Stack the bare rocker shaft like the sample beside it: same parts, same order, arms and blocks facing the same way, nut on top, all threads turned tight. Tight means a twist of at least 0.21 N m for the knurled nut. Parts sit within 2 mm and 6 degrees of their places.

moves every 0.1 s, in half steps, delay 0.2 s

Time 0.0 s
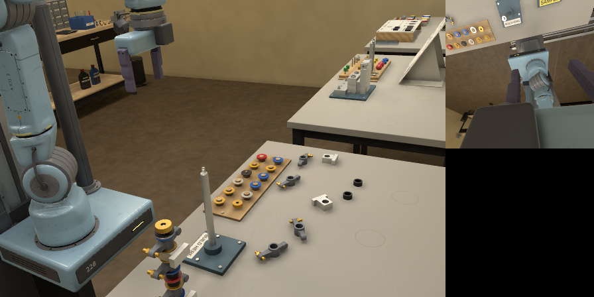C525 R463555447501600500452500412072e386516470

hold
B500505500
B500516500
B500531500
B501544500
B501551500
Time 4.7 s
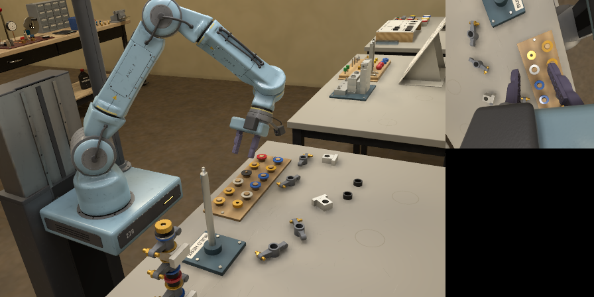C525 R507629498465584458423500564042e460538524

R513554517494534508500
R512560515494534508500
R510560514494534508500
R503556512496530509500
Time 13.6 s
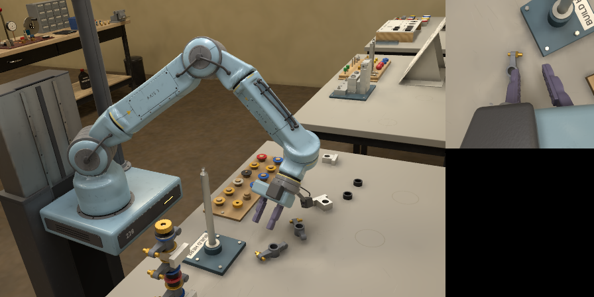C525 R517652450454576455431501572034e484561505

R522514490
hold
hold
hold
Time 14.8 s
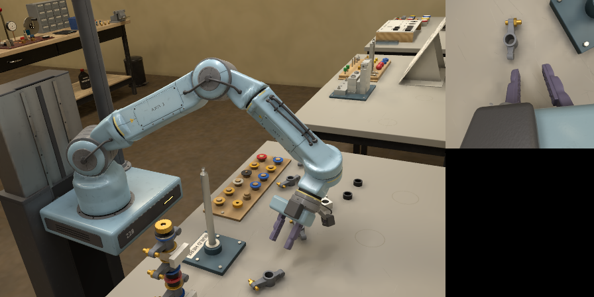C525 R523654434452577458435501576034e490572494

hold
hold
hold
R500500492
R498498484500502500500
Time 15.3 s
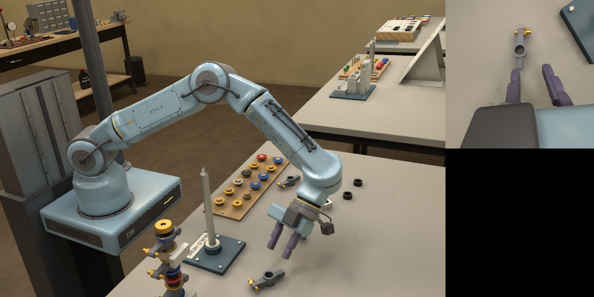C525 R521655429452577458435501576034e489573489

R496500476
R495500479
R497500486
hold
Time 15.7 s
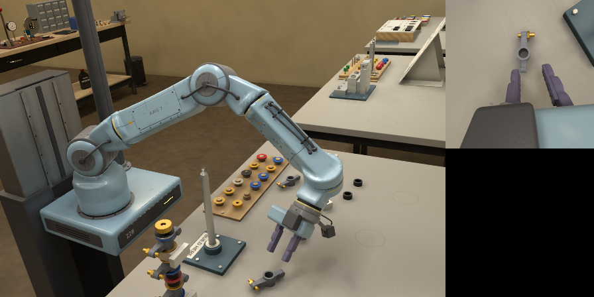C525 R521655426451577458436501577034e489573487

hold
hold
R487520491500502500500
R477538481
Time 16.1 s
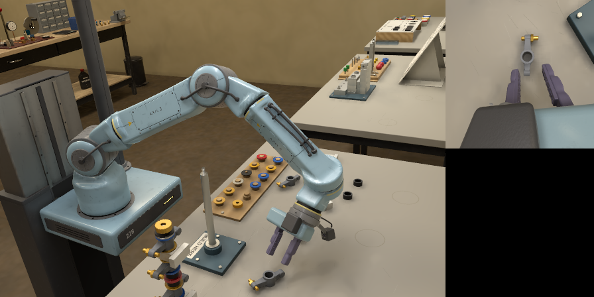C525 R520655424451577458436501577034e489574486

R476540477
R480530485
R486518493
R493510498
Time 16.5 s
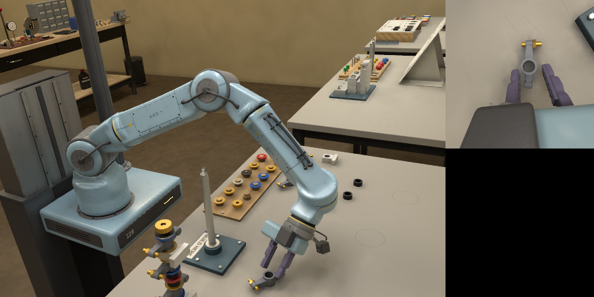C525 R516662420451576459437501577034e490576483

hold
hold
R500498500500500500483
hold
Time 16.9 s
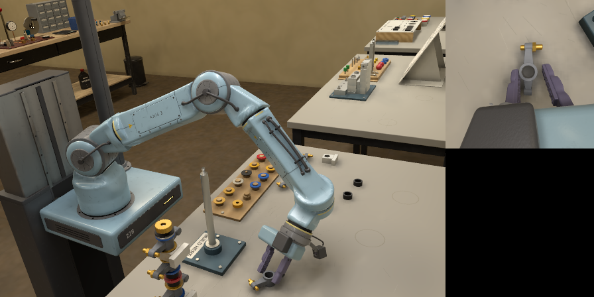C525 R515664420451576459436501577034e490577483

R498500500
hold
hold
hold
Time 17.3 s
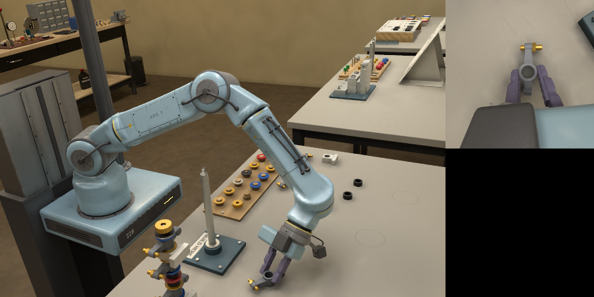C525 R514664420451576458436501577026e490576483

hold
hold
R500502498
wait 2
R500486498
R498470500
R495444505500494500500
R488426511500488500500
R480414519500484500500
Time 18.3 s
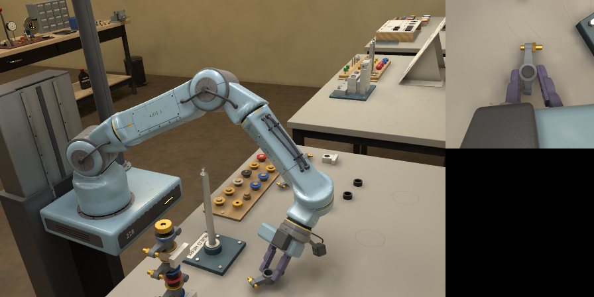C525 R514661419451577459436501577026e489574483

R472412528500482500500
R469414531500480502500
R466412529499480502500e438418532
R469412531498480500500
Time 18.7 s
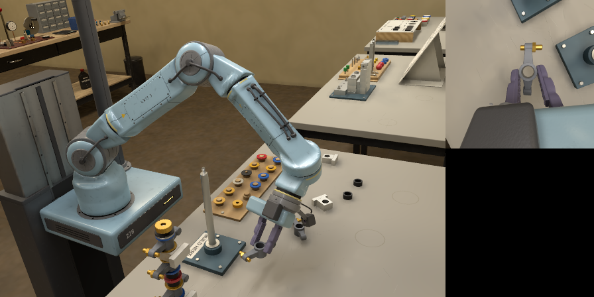C525 R510643424456577453428501569026e480558490

R469410531500478500500
R469412531500478502500
R469414531500478502500
R464418536500478500500
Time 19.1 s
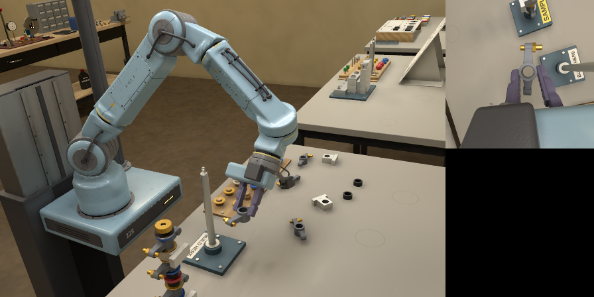C525 R503624430464577447418501557026e466541497

R459422541500480500500
R450438548500480500500
R445458551500482500500
R450482546500488500500
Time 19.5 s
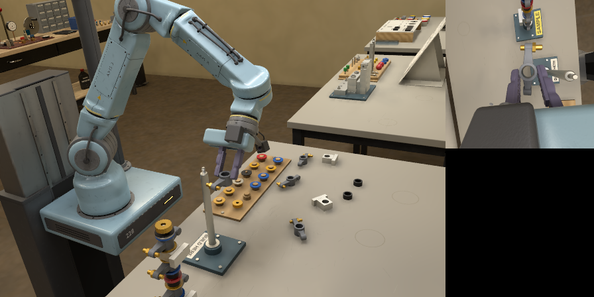C525 R494606438474577442409501542026e446527503

R464500536500494502500
R482506519
hold
hold
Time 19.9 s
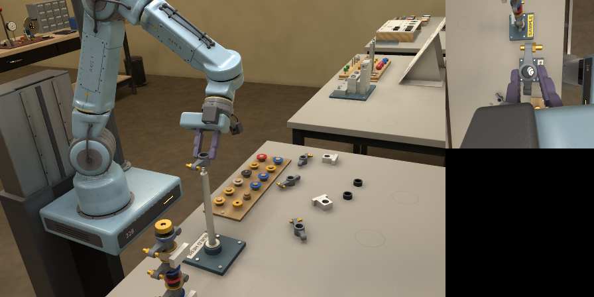C525 R484601448480577439405501533026e430521505

R502500500
hold
hold
R500514500498496500500
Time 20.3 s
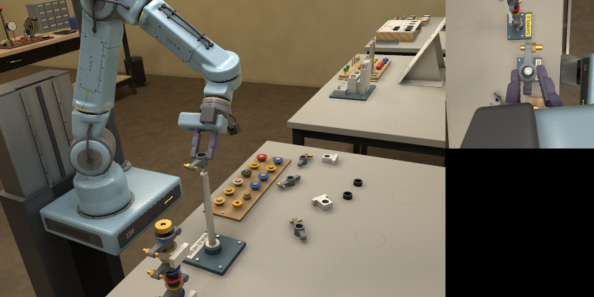C525 R483602448479577440406500533026e430520505

R502526500498494500500
R502526501500496500500
R500518502
R498514500
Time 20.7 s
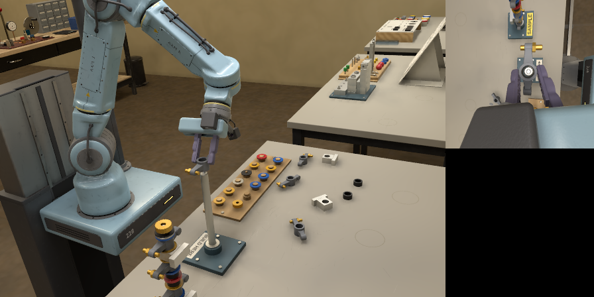C525 R484606448481576438405500530026e431521505

R500512500
hold
hold
hold
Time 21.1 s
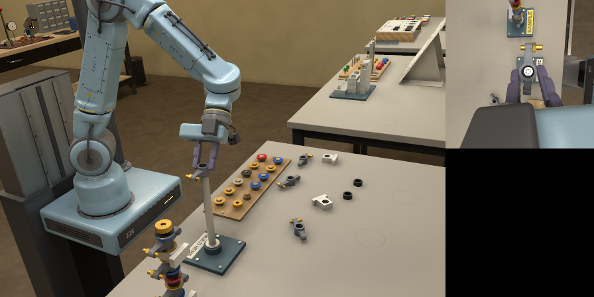C525 R484609448481577439405500530026e433522505

hold
R500518500
R500540500
R500560500
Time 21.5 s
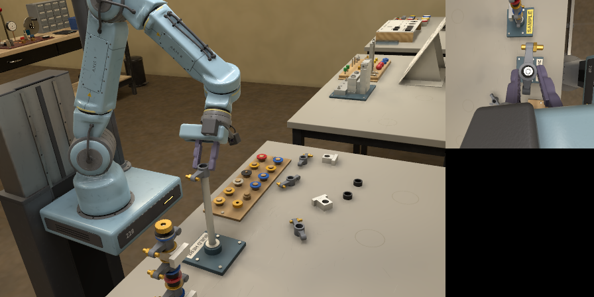C525 R484609448481577439405501530026e433522505

R500572500
R500582500
R500580500
R500580500
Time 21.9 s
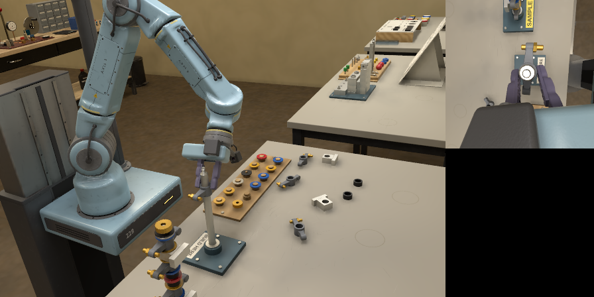C525 R484623448481576438405500531026e442525506

R500580500
R500580500
R500580500
R500568500
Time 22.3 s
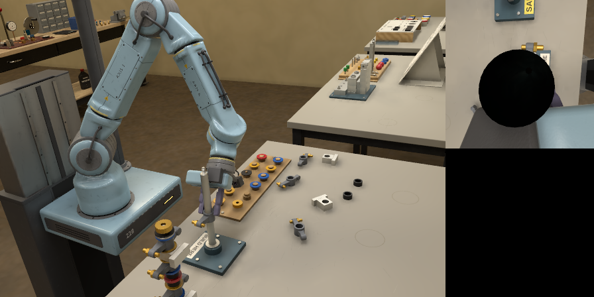C525 R484641448481576438405501530026e456533507

R500552500
R500530500
hold
hold
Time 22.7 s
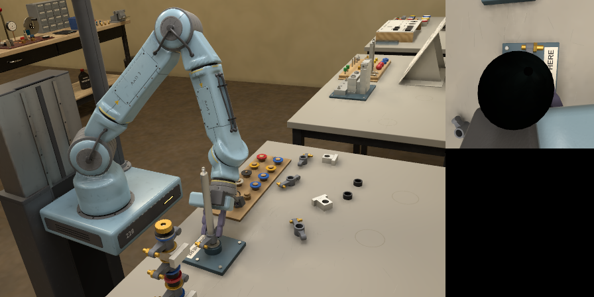C525 R484655448481576438405501530026e469543509

hold
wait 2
R500500500500492500500
R500502502500486500500
hold
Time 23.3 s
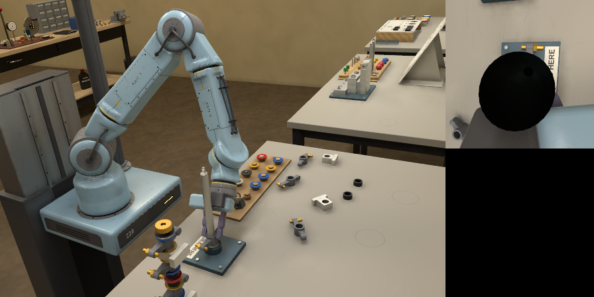C525 R484655448481576438405501530026e470544509

R500502500500498500510
R504500499500500500508
R504500499
hold
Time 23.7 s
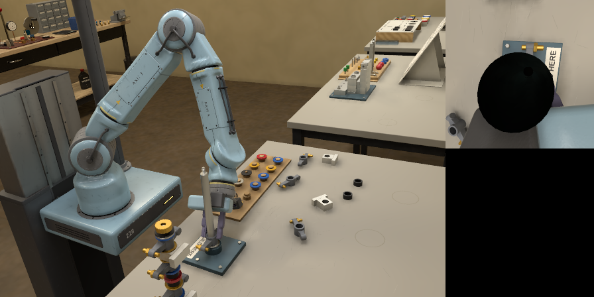C525 R484656448485577437403501524029e470545511

hold
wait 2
R502488510
R506474523
R507466546500496500500
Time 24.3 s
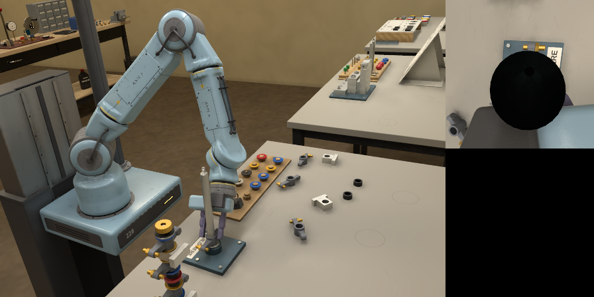C525 R485656448485577437403501524034e470545511

R510468564498492500508
R509480584498484500500e463476542
R506492597498478500500
R501502603498476500500
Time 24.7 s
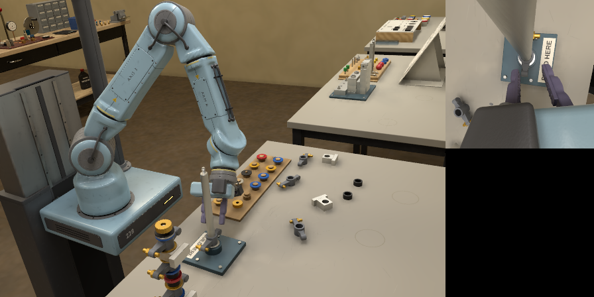C525 R486649457487576437402501521035e463539515

R499506603498476500500
R499504601498474500500
R499504601498474499500
R499508603498476499500
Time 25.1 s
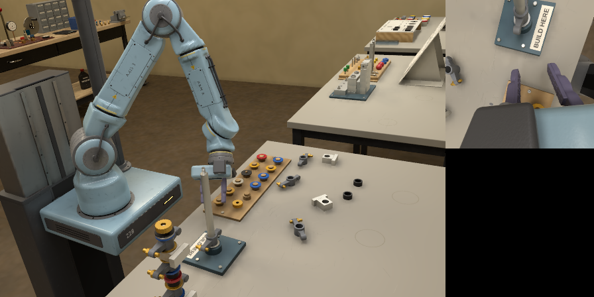C525 R487649480498575434400501504042e457537528

R500512597498478500500
R503520576500484500500
R502526549500490500500
R504518524
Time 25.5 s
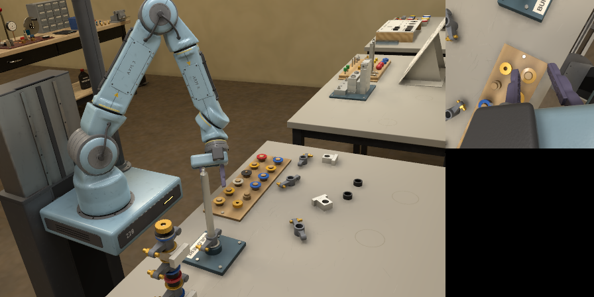C525 R487651502510574434401501485042e451537540

hold
hold
hold
R502518483
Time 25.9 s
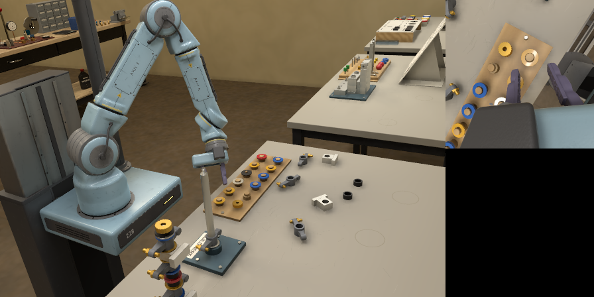C525 R487654509513574434402501481042e452540544

R504534468
R506536466
R505530472
R502518483
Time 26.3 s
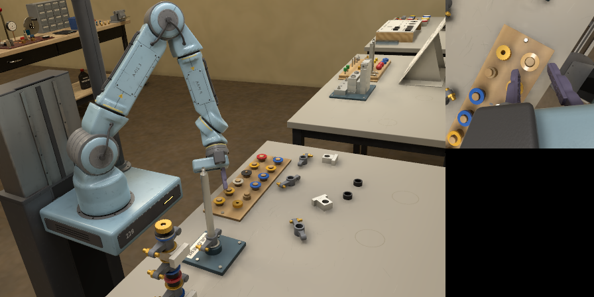C525 R488658505513574434402501481042e455543546

R500510492500498500500
hold
hold
hold
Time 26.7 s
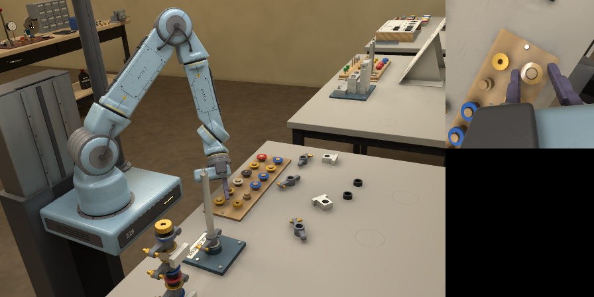C525 R488662501514574434402501481042e459547547

R498500500500500500483
hold
hold
hold
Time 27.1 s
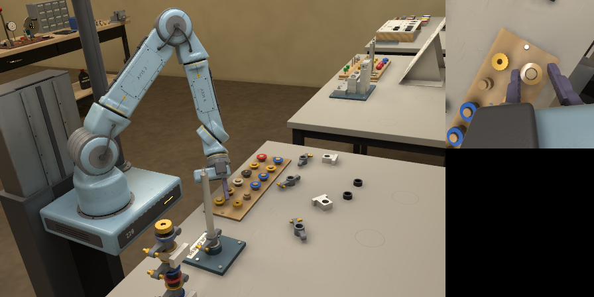C525 R488662501514574434402501480041e459547547

hold
hold
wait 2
R500484500
R500466498500502500500
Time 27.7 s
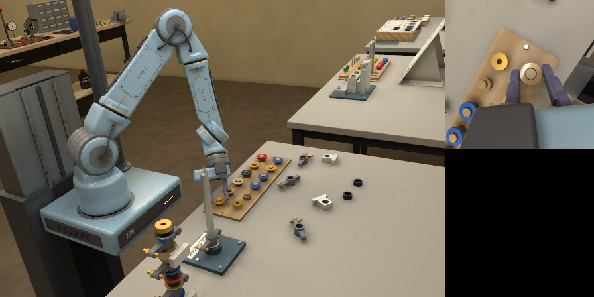C525 R488662501514574434402501480034e459548547

R498446486500504500500
R499430471500510500500
R496422452500516500500
R495422439500522500500
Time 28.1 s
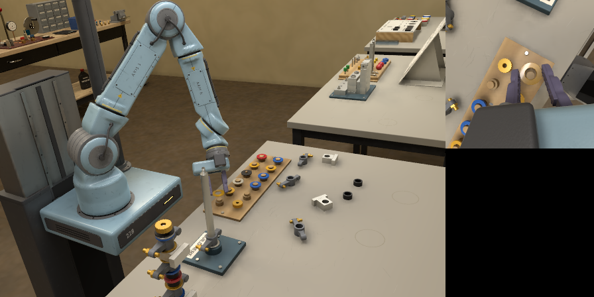C525 R488654499512574434402501482034e455542543

R493426434500526500500
R493424432500530500500
R493424434498530500500
R496424437498530500500
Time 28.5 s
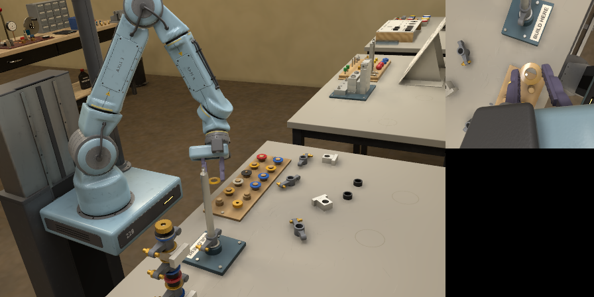C525 R486637486501575434400501500034e446530528

R494422436498532500500
R494424436500530500500
R495424433500530500500
R495428431498528500500
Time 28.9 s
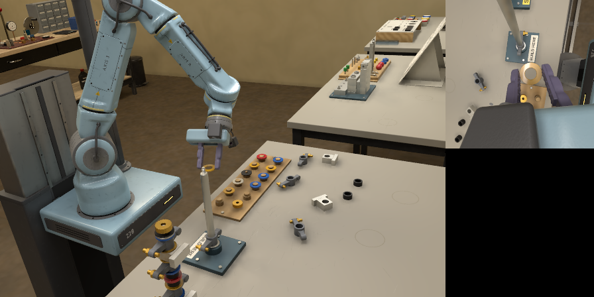C525 R485620472485575435403500523034e438524517

R497440422498526500500
R498458420498524499500
R501482430498518499500
R499502449498510500500
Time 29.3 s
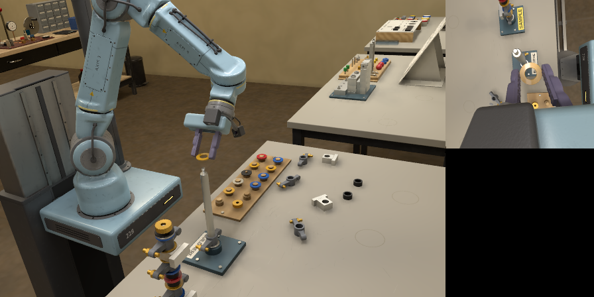C525 R483605456472575440409500542034e434522511

R499506473
R501502489
hold
hold
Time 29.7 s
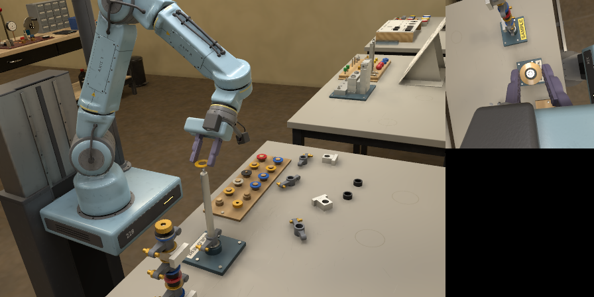C525 R483605446468574441412501548034e439524508

hold
hold
R500516500
R500530500
R500530500
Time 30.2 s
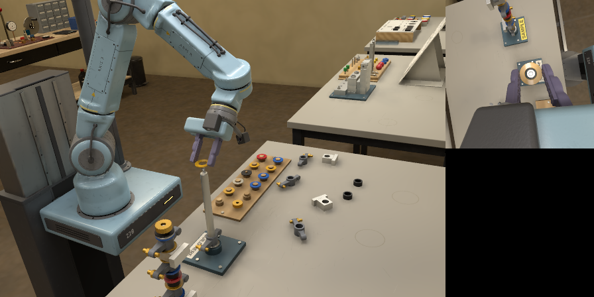C525 R484605446468574441412501548034e439524508

R498520500
R498514500
R500512500
hold
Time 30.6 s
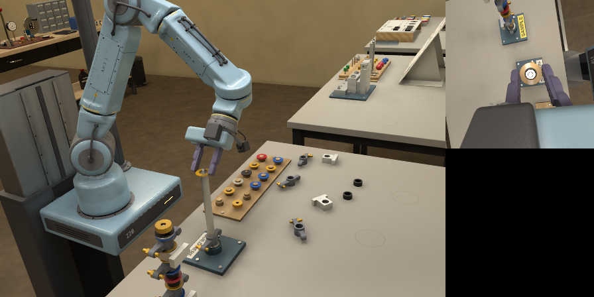C525 R483611446468574441412501548034e442525508

hold
hold
R500516500
R500534500
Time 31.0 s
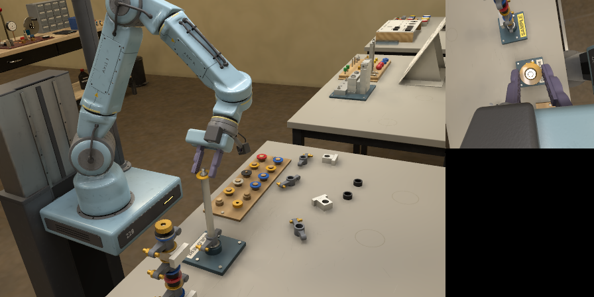C525 R483612446468574441412501548033e443526508

R500552500
R500562500
R500570500
R500574500
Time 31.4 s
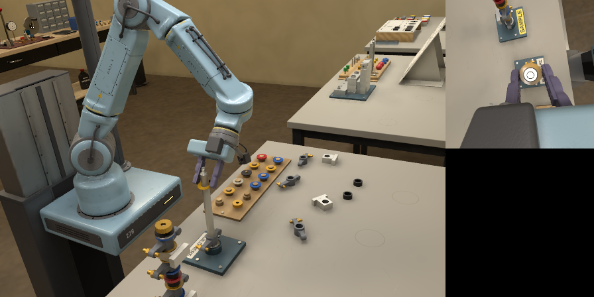C525 R484620446468574441412501548033e447528509

R500572500
R500574500
R500572500
R500570500
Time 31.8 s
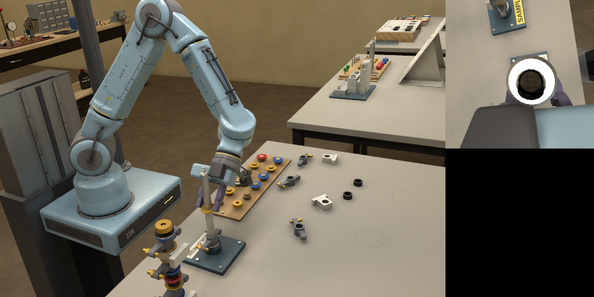C525 R484636446468574441412501548033e458535509

R500560500
R500546500
R500526500
R500512500502500500510
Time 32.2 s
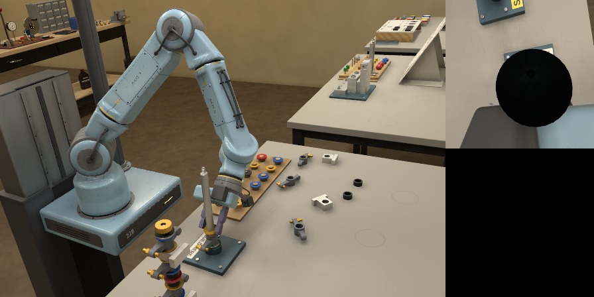C525 R484651446468574441412501548033e470544510

R501504498502500500509
R503500497500500500500
hold
hold
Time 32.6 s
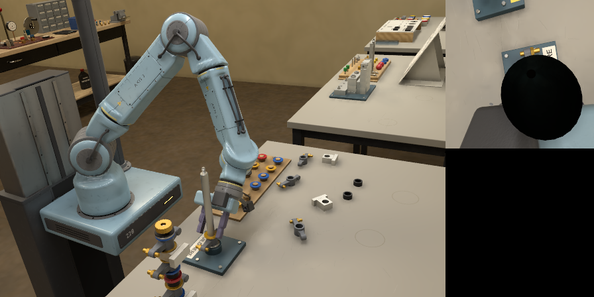C525 R484653446468574441412501548043e472547510

R500500500
hold
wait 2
R504488509
R511476520
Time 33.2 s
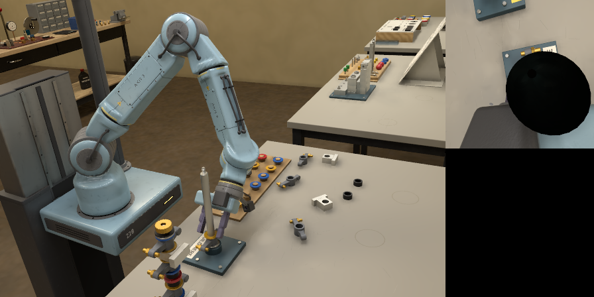C525 R484653446468574441412501548042e472547510

R523462535500496500500
R535454549500490500494
R553464561500480500500
R568484563500474500500
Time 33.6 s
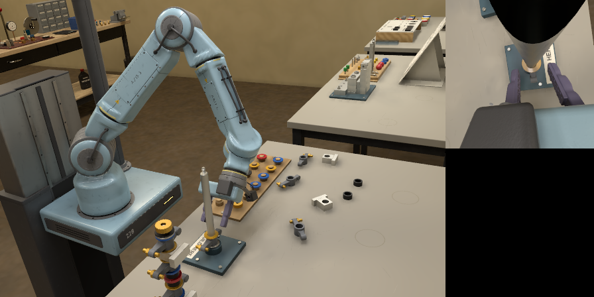C525 R488647452470574440411501546042e469544512

R576502565502470500500
R578512563502468500500e511514526
R580518562502466500500
R582520562502464500500
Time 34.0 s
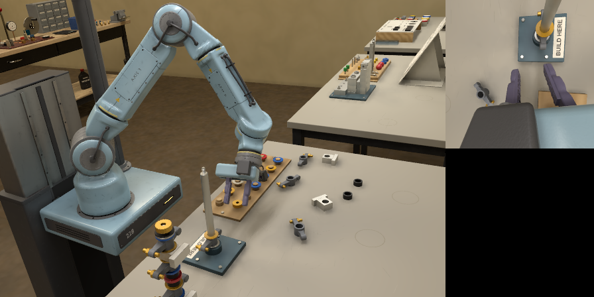C525 R503644466482575436404501528036e466542519

R581518560500464500500
R581516558500466500500
R581518558502466500500
R583518557502464500500
